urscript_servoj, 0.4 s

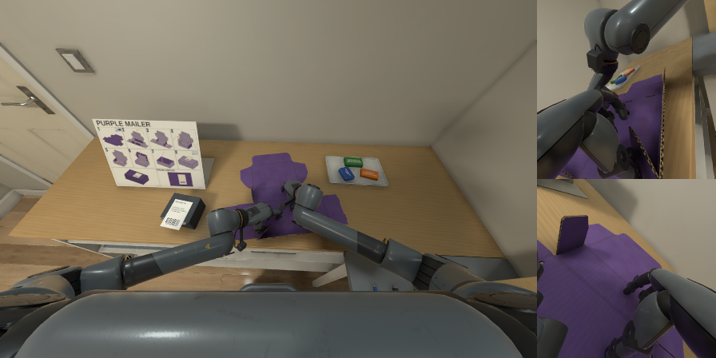R joints 15 37 -57 100 2 -52 56, 503 -87 17, 1 1 -100, 97 24 1, 57, tips 17 -4 124, 28 95 125, 6 43 75, -13 40 67. L joints 11 48 -67 114 13 -19 31, 380 -7 46, 3 -35 -94, -61 74 -29, 28, tips 17 -16 108, 27 -77 109, 6 -44 75, -13 -40 67. Torso joints 766. Base. Head 0 55. Camera 118 1 711, 58 0 -82, 0 -100 0
servoj([0.2622, 0.6373, -0.9979, 1.7481, 0.0314, -0.9090, 0.9841]) # right
rq_move(103) # right
set_thumb([0.017, -0.004, 0.124]) # right
set_index([0.028, 0.095, 0.125]) # right
set_middle([0.006, 0.043, 0.075]) # right
set_ring([-0.013, 0.040, 0.067]) # right
servoj([0.1906, 0.8343, -1.1711, 1.9831, 0.2314, -0.3277, 0.5366]) # left
rq_move(180) # left
set_thumb([0.017, -0.016, 0.108]) # left
set_index([0.027, -0.077, 0.109]) # left
set_middle([0.006, -0.044, 0.075]) # left
set_ring([-0.013, -0.040, 0.067]) # left
set_torso([0.766])
set_base([0.000, 0.000, 0.0000])
set_head([0.0015, 0.9589])

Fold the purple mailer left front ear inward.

servoj([0.2499, 0.6179, -1.0138, 1.6975, 0.0112, -0.8924, 0.9969]) # right
rq_move(143) # right
set_thumb([0.023, 0.004, 0.125]) # right
set_index([0.026, 0.080, 0.127]) # right
servoj([0.8010, 0.8669, -1.7378, 1.8558, 0.6435, 0.0107, 0.3895]) # left
rq_move(181) # left
set_thumb([0.017, -0.016, 0.109]) # left
set_middle([0.006, -0.043, 0.075]) # left
set_torso([0.765])
set_base([0.000, 0.000, 0.0003])
